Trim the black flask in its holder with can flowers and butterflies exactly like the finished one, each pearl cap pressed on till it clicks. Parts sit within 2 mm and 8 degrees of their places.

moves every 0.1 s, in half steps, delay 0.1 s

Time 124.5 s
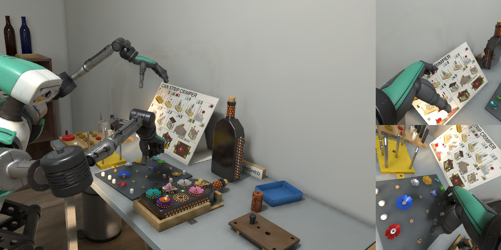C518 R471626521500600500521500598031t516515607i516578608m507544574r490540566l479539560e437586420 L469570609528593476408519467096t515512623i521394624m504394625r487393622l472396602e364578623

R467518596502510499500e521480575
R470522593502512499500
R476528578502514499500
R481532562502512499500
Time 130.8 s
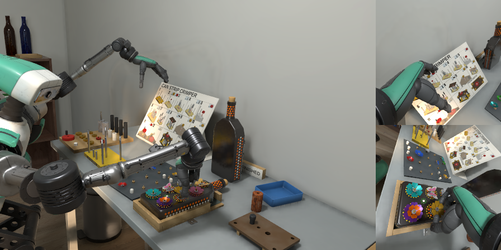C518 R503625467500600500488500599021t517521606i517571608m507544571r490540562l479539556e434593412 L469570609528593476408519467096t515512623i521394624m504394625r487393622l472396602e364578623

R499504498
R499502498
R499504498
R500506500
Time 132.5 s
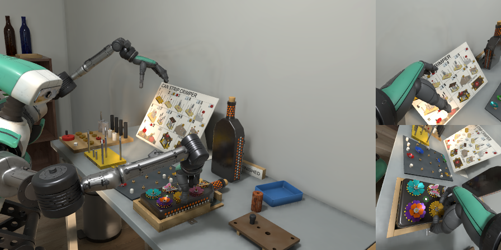C518 R503629467500600500489500599024t517519606i517572608m507544571r490540562l479539556e434595411 L469570609528593476408519467096t515512623i521394624m504394625r487393622l472396602e364578623

Rm500500503
Rr500500502l500500502
Rr500500502
hold
hold
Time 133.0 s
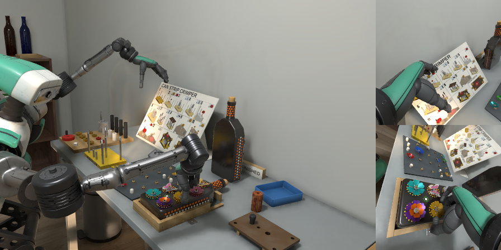C518 R502629467500600500489500599029t516517607i516577608m507544574r490540566l478539559e434595411 L469570609528593476408519467096t515512623i521394624m504394625r487393622l472396602e364578623

R498492501
R498484501t500502500i500497500
R495478512499502503500t500504499i500496499
R492476527499506507500t501513497i502487496m500500498r500500498l501500498
R486482555498508510500t500502500i500498500m500500501r499500500l501500500
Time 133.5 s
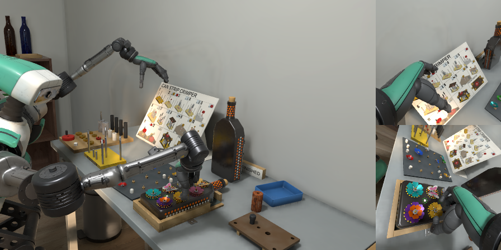C518 R502627468499600500490500599026t516519606i516575607m507544574r490540566l478539559e434594411 L469570609528593476408519467096t515512623i521394624m504394625r487393622l472396602e364578623

R480488578498510510500t501509498i501491498m500500499r500500499l500500499
R474494593498510510500t500495501i499505502m500500501r500500501l500500501e514488527
R472496598498508510500e515486533
R472498601498508510500e519490540
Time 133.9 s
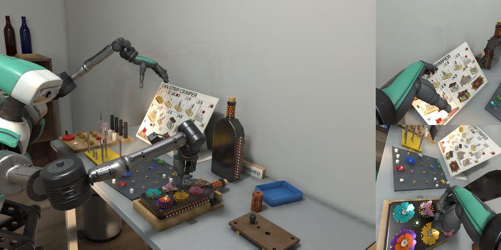C518 R498624482492600499497501600014t516527605i517567606m507544573r490540565l479539558e437592416 L469570609528593476408519467096t515512623i521394624m504394625r487393622l472396602e364578623

R470498602499508507500t500498501e520496542
R470500602499508507500e520496546
R472502601499506507500e517494550
R472504601499506507500e514492552
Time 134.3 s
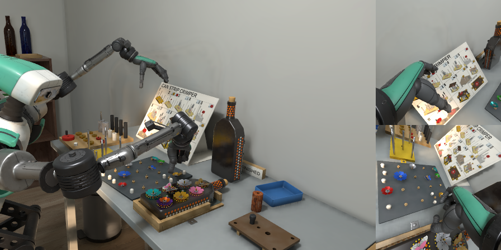C518 R492624504485599498502503600023t516521606i517573608m507544574r490540566l479539559e441591425 L469570609528593476408519467096t515512623i521394624m504394625r487393622l472396602e364578623

R471504599501506506500e516496557
R471506599499508507500e514496561
R471510599499508507500e511498564
R472512601499508507500e509500568
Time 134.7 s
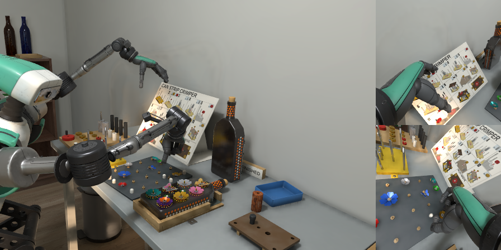C518 R485625525480598498507504600022t516521607i517573608m507544574r490540566l479539559e444590438 L469570609528593476408519467096t515512623i521394624m504394625r487393622l472396602e364578623

R472514598500508509500e504498572
R472520596500508509500
R473520595500508509500
R477532580498510510500
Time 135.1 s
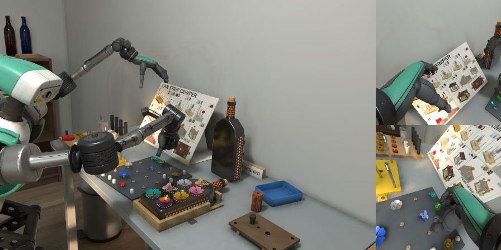C518 R479628547473596498512505599023t516521607i517573608m507544574r490540566l479539559e446589454 L469570609528593476408519467096t515512623i521394624m504394625r487393622l472396602e364578623

R483536563498510510500
R490534537
R494524514501502502500
R498514501
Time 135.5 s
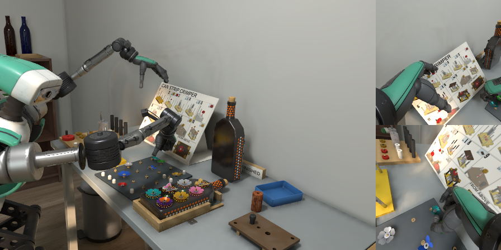C518 R475635560467594498517508598023t516521607i517573608m507544574r490540566l479539559e445593466 L469570609527593476408519467096t515512623i521394624m504394625r487393622l472396602e364578623

hold
hold
R500500500
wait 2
R500506500
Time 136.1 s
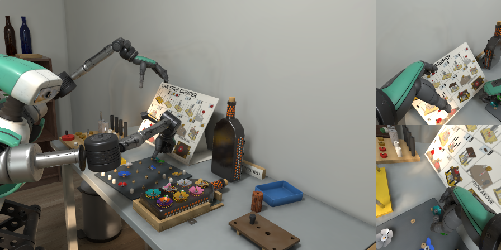C518 R475637561467594499518507598023t516521607i517573608m507544574r490540566l479539559e445595466 L469570609528593476408519467096t515512623i521394624m504394625r487393622l472396602e364578623

R501512502499500498500
R501516502
R500514500
R499512498
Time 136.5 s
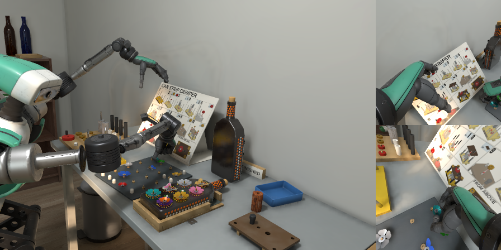C518 R475639561467595499518507598023t516521607i517573608m507544574r490540566l479539559e445596466 L469570609528593476408519467096t515512623i521394624m504394625r487393622l472396602e364578623

R499506498e501496497
R500502500
hold
hold
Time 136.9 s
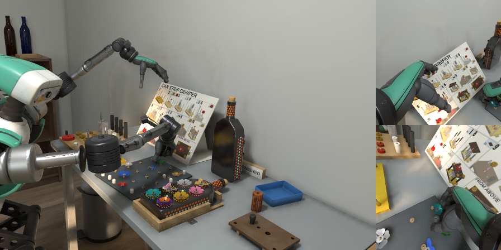C518 R475641561467595499518507598023t516521607i517573608m507544574r490540566l479539559e445596466 L469570609528593476408519467096t515512623i521394624m504394625r487393622l472396602e364578623

Rt500503500i500497500
Rt501505500i501495500
hold
Ri501495500
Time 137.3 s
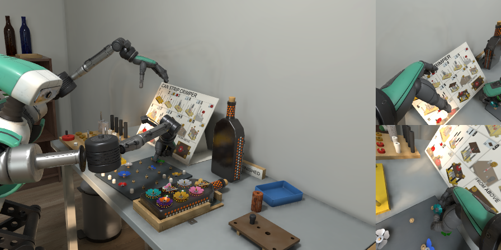C518 R476641561467595499518507598017t517524607i517569608m507544574r490540566l479539559e445596466 L469570609528593476408519467096t515512623i521394624m504394625r487393622l472396602e364578623

Rt500502500i500495500
Ri500495500
Rt500498500i500499500
Rt500499499m500500499r500500499l500500499
